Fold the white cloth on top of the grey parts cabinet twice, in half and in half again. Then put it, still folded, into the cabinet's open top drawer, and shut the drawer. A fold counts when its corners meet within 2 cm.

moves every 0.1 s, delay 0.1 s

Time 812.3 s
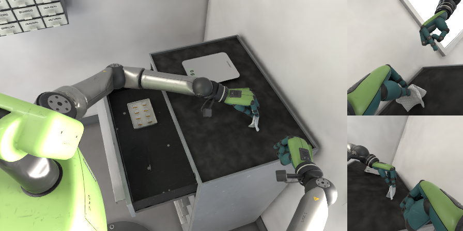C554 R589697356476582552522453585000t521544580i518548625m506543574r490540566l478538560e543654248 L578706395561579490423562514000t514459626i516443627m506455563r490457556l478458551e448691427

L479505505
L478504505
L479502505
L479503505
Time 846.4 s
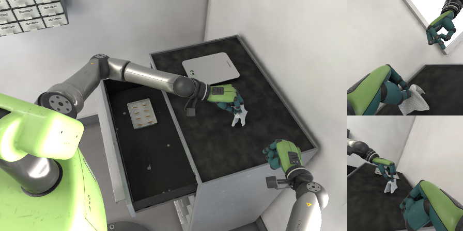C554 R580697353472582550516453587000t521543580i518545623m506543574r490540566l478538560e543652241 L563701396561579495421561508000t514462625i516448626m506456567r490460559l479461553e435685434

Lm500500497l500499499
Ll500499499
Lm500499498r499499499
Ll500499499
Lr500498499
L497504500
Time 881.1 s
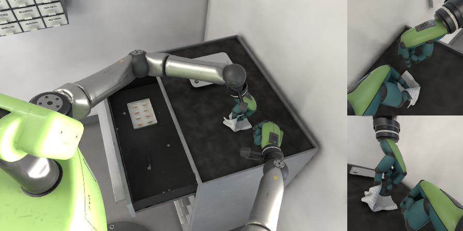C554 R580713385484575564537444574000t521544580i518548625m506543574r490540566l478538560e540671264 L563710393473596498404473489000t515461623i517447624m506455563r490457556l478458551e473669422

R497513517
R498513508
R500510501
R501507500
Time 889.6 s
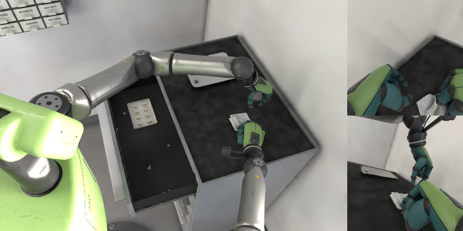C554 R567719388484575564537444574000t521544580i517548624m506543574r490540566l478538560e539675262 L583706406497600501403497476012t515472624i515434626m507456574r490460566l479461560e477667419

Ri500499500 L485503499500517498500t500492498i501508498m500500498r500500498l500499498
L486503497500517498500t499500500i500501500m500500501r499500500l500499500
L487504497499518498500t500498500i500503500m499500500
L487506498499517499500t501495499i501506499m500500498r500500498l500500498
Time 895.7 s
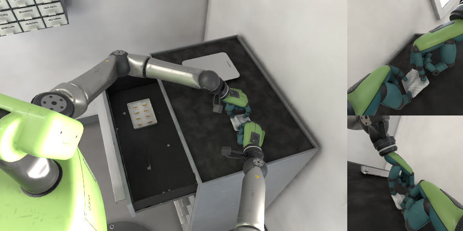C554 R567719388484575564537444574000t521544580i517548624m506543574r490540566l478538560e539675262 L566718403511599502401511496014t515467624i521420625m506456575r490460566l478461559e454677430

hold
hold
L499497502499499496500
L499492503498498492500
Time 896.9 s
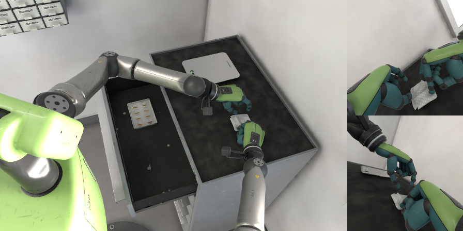C554 R567719388484575564537444574000t521544580i518546624m506543574r490540566l478538560e539675262 L567709402542591502410542488015t515469624i521420625m506457575r490460566l478461559e445681433

L504505495
Ri499503501 L507509492
L506511494
Ri499503501 L502510498
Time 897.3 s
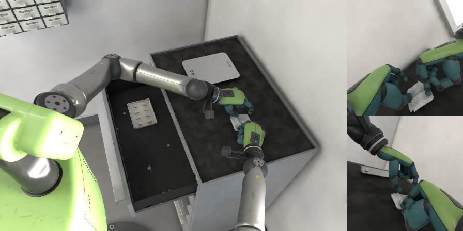C554 R567719388484575564537444574000t521544580i517547624m506543574r490540566l478538560e539675262 L569711400542591502410541488015t515469624i521420625m506457575r490460566l478461559e446683432

L501510500
L501510501
L501509501
L501507501
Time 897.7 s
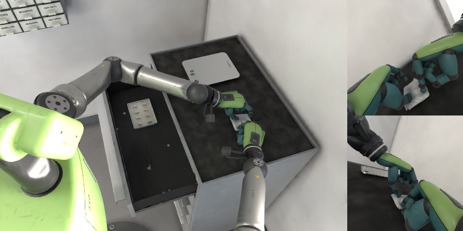C554 R567719388484575564537444574000t521544580i517550625m506543574r490540566l478538560e539675262 L569716400542591502410541488015t515469624i521420625m506457575r490460566l478461559e447685431

Ri500499500 L501504500
hold
hold
Ri500498499 L498492503500503500500
L496483505500507500500
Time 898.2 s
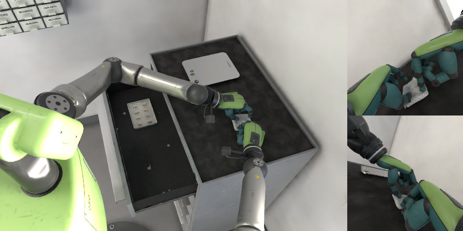C554 R567719388484575564537444574000t521544580i517550625m506543574r490540566l478538560e539675262 L569717400542591502410542488014t515467624i521420625m506457575r490460566l478461559e447686430

L497485505500512500500
Ri500497499 L499492503500516501500
L499496504500518501500
L499497505500518500500
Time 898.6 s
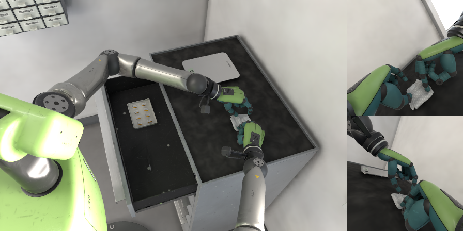C554 R567719388484575564537444574000t521544580i517549625m506543574r490540566l478538560e539675263 L568711401541591495409541503015t515469624i521420625m506457575r490460566l478461559e445678434

Ri500497499 L499498505499518500500
L499499505499518500500e502500499
L498500505500518500500
L498501503500519500500
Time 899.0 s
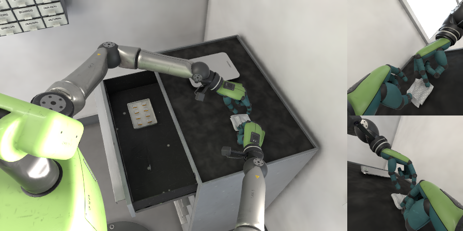C554 R567719388484575564537444574000t521544580i517548625m506543574r490540566l478538560e539675263 L568710403538591484413541528015t515469624i521420625m506457575r490460566l478461559e445673435

L499501503499519499500
L498502503499519499500
Ri500497498 L498503503499519499500
Ri501496498 L499503502499519499500
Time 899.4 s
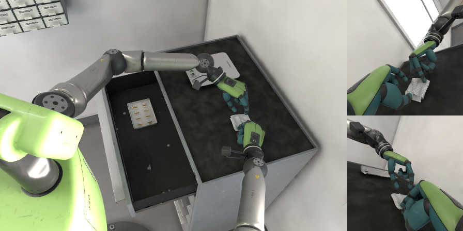C554 R567719388484575564537444574000t521544580i517548625m506543574r490540566l478538560e539675263 L566711403532591474424542551015t515469624i521420625m506457575r490460566l478461559e449678432

Ri501495498 L499504502499518500500
Ri501493498 L499505502499518500500
Ri501492497 L500505503500518499500
Ri501494497 L499505502500517499500
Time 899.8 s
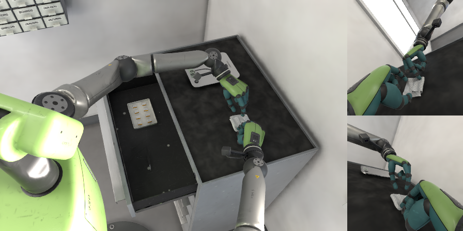C554 R567719388484575564537444574000t521544580i518545624m506543574r490540566l478538560e539675263 L565712404525590464442544569015t515469624i521420625m506457575r490460566l478461559e459681427

Ri501497498 L499502501499510500500
Ri500498499
Ri500497499
Ri501496499 L500500500501500500500
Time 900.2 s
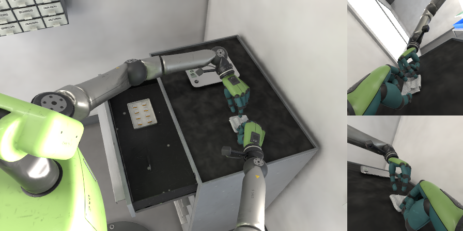C554 R567719388484575564537444574000t521544580i518542622m506543574r490540566l478538560e539675263 L564714404519589459454545577015t515469624i521420625m506457575r490460566l478461559e467680422

hold
L500501500500500500500
Ri499499499 L500503495498500500500e499500500
Ri500497498 L501505489497500499500
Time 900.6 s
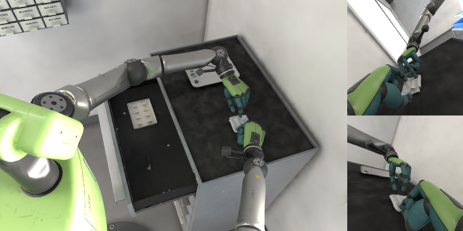C554 R567719388484575564537444574000t521543580i519542622m506543574r490540566l478538560e539675262 L564714404519589460454544577015t515469624i521420625m506457575r490460566l478461559e467680423

Ri500498498 L501505488498500499500
Ri500499499 L502503490
L503502492
Ri499501501 L503501493
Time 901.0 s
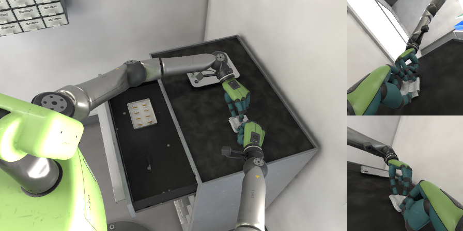C554 R567719388484575564537444574000t521544580i518542622m506543574r490540566l478538560e539675263 L565715399520588457455547576015t515469624i521420625m506457575r490460566l478461559e466682422

L503500495
L503498497
Ri499501500 L503496497
L502496497
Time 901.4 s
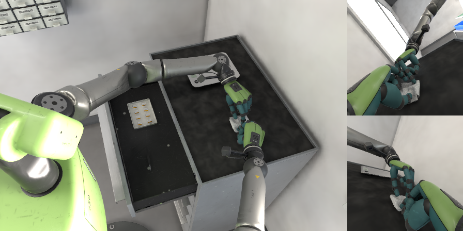C554 R567719388484575564537444574000t521544580i518544623m506543574r490540566l478538560e539675262 L566715397520588457455547576015t515469624i521420625m506457575r490460566l478461559e467682422

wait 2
Ri499501500
Ri499502500
Ri499502500 L500500501
Ri499503501 L498501504499500499500
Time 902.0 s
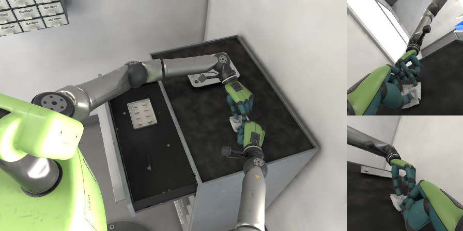C554 R567719388484575564537444574000t521543581i518544623m506543574r490540566l478538560e539675262 L566714396520588457455547576015t515469624i521420625m506457575r490460566l478461559e467682422

Ri499504501 L497501507498500499500
Ri498504501
Ri498505501 L500500502
hold
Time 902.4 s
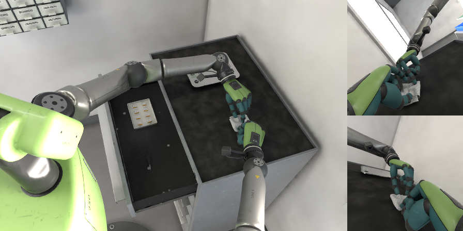C554 R567719388484575564537444574000t521543580i518545624m506543574r490540566l478538560e539675262 L566714398521587456455549575015t515469624i521420625m506457575r490460566l478461559e467682422

Ri498505501
Ri498506501 L499500500i494501500
L495498504501499497500i494507500
Ri498506502 L491496508501497494500i496511500
Ri498506502 L491496507499491494500i499512500
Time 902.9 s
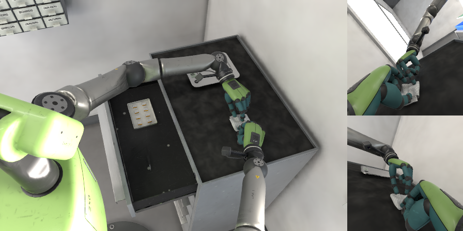C554 R567719388484575564537444574000t521544580i517548624m506543574r490540566l478538560e539675262 L564713399524587457456550575013t515469624i515424625m506457575r490460566l478461559e465683423

L493498503497485497500t500502500i500509500
Ri499501500 L496499501497485498500t500495499i500503499m500500499r500500499e470503513
Ri499499499 L498500500498488498500t500500501i500502500r501500500
Ri499498499 L500500499498493499500t500501500i500502500r501500500
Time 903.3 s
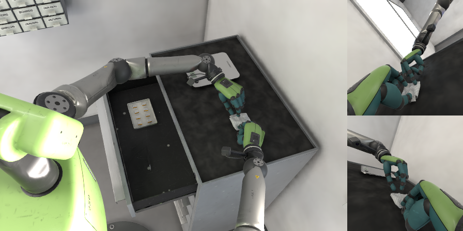C554 R567719388484575564537444574000t521544580i516553626m506543574r490540566l478538560e539675262 L562712401537584460445554564007t515467624i515434625m507457574r490460566l478461559e452685429

Ri500497499 Lt501498499i501507499m500500499r500500499
Ri499499500 Lt500501500i500503500m500500501r499500500
Ri499498499 Lt500497499i500502499m500500501
Ri500495498 L500501500t500501501i500499501
L500505500t500497499i500503499
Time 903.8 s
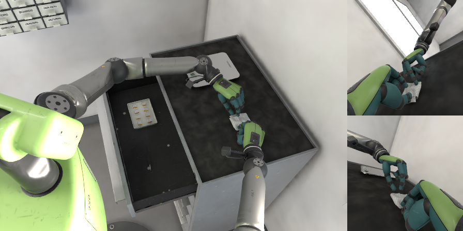C554 R567719388484575564537444574000t521544580i517552626m506543574r490540566l478538560e539675263 L563712401539583461443555561005t515468624i516438625m507457574r490460566l479461559e449685430

Ri501493498 L500508499t501494498i501507498m500500497r500500498l500499498
Ri501492497 L500509499t500502500i500499500m499500500r500500501l500500501
Ri501492497 L500508499r500500501
Ri501495498 L500506500
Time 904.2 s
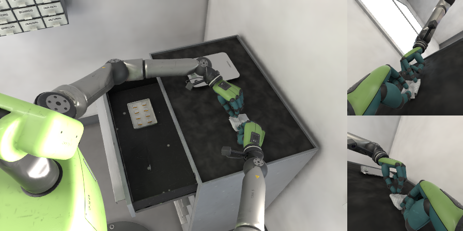C554 R567719388484575564537444574000t522544580i517546624m506543574r490540566l478538560e539675263 L563715401539583461443555561000t516464623i516442624m506457573r490460565l478461558e449687429

R500501500 L500504500
R501496500i500496498 Ll501500500
R502491501i500497498 Lt499503501
R504487505i500500499
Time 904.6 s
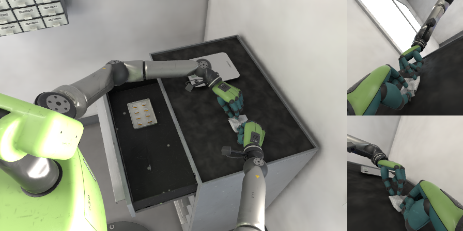C554 R567718388484575564537444574000t522544580i518542622m506543574r490540566l478538560e539675263 L562717400539583461443555561004t515466623i516439625m506456574r490460566l478461560e449688429

R505486510i499506503 Lt499504502
R507490517i499507504
R507496523i499505502 Lt499505502
R504502522 Lt499506501
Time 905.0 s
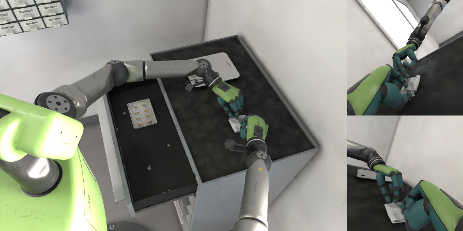C554 R570713392484575564537444574000t521544580i518546624m506543574r490540566l478538560e539670267 L562716400539583461443555561003t515466624i516439625m506456574r490460566l479461560e449687429

R501507517
R500505509i500502501 Lt499507501
Ri500502501
Lt499507501
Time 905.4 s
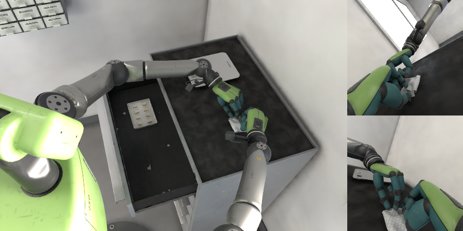C554 R571714399484575564537444574000t521544580i518546624m506543574r490540566l478538560e536672277 L562716400539583461443555561004t515466624i516438625m506456574r490460566l479461560e449687429

Lt499508501
R500501501
R498504502
R497507503 Lt499508502
R498509503
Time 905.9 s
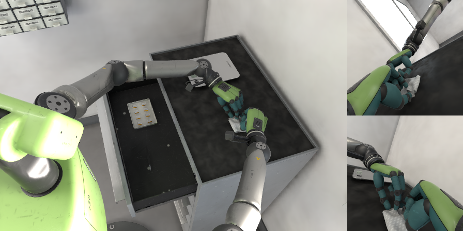C554 R570715400484575564537444574000t521544580i518547624m506543574r490540566l478538560e535673277 L563716400539583461443555561005t515467624i516438625m506456574r490460566l479461560e449687429

R500508501
R500506500
R500504500
R500502501 Lt499509501
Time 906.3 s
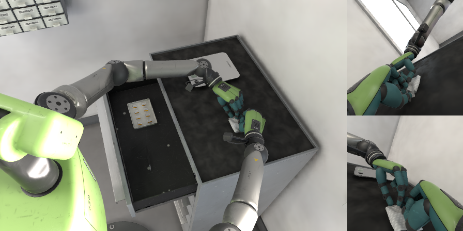C554 R570718400484575564537444574000t521544580i518548624m506543574r490540566l478538560e534675278 L563716400539583460443555561005t515468624i516438625m506456574r490460566l479461560e449687429

hold
Ri499500500
R501501500
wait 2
R502501501
R503500502
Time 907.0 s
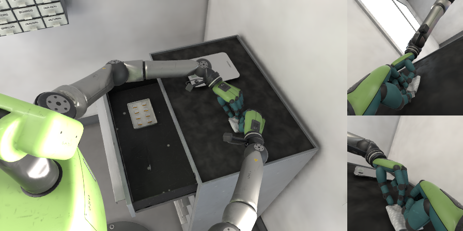C554 R570719400484575564537444574000t521544580i517548625m506543574r490540566l478538560e534676278 L563716400539583460443555561006t515468624i516438625m506456574r490460566l479461560e449687429

R504500502 Lt500509502
R505500502i500501500
R505500503
R504500503
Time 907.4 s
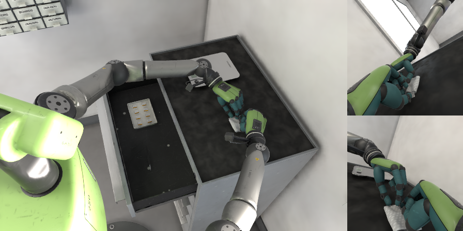C554 R572719401484575564537444574000t521544580i517547624m506543574r490540566l478538560e533675280 L563716400539583460443555561006t515468624i516438625m506456574r490460566l479461560e449687429

hold
R501501500i499503501
hold
Ri499503501
Ri499503501
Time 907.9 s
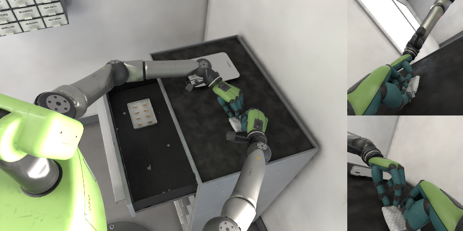C554 R573719402484575564537444574000t521544580i517547624m506543574r490540566l478538560e532676282 L563716400539583460443555561006t515468624i516438625m506456574r490460566l479461560e449687429

Ri499503501
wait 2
R502500501
R504500502
R505500502i500499500
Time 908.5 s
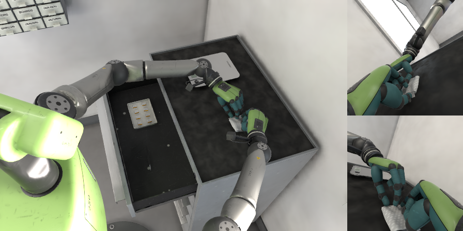C554 R573719402484575564537444574000t521544580i517550625m506543574r490540566l478538560e532676282 L563716400539583460443555561006t515468624i516438625m506456574r490460566l479461560e449687429

R505500501i500498499
R504500501
R503501502
hold
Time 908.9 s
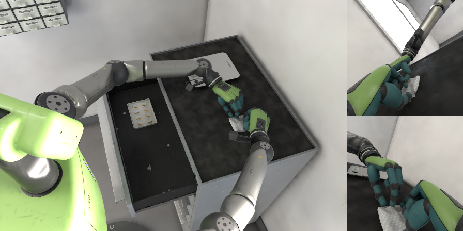C554 R575718402484575564537444574000t521544580i517548624m506543574r490540566l478538560e531676285 L563716400539583461443555561006t515468624i516438625m506456574r490460566l479461560e449687429

R501500500
hold
hold
R500496500 Lt499509502
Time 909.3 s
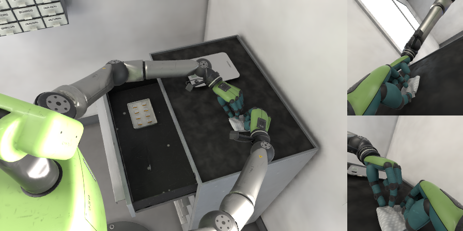C554 R575719402484575564537444574000t521544580i517548624m506543574r490540566l478538560e531676286 L563716400539583460443555561006t515468624i516438625m506456574r490460566l479461560e449687429

R502491499
R508487495
R514486491
R519488488
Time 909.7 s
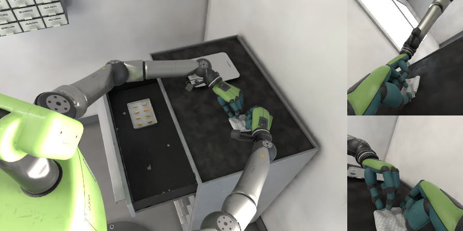C554 R577715401484575564537444574000t522544580i517548624m506543574r490540566l478538560e532673284 L563716400539583460443556560006t515468625i516438625m506456574r490460566l479461560e449687429

R521491488
R513496492
hold
hold
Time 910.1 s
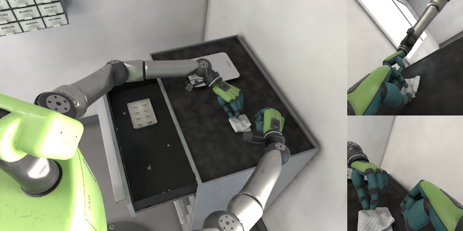C554 R584711397484575564537444574000t521544580i517548624m506543574r490540566l478538560e533671284 L563716400539583460443555560006t515468625i516438625m506456574r490460566l479461560e449687429

Lt499509501
R499500501
R491502503
R482504506
R475507506 Lt499510501
